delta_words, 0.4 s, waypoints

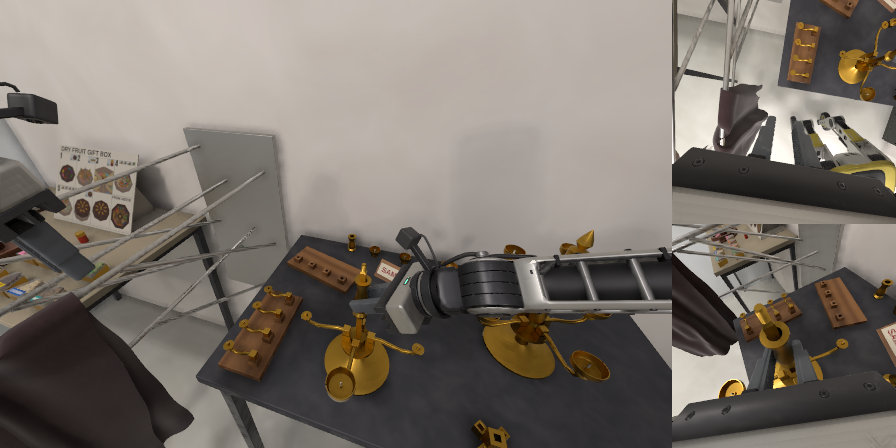R 47 360 311, -65 62 44, 56 0 83, 25. L -292 187 213, 7 98 19, 93 0 -36, 24. Base. Head 1 33. Camera 558, 0 54 84, 100 0 0

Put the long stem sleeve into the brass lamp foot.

R down 55 tipaway 0 close 24 L right 0 B500500500 E499500
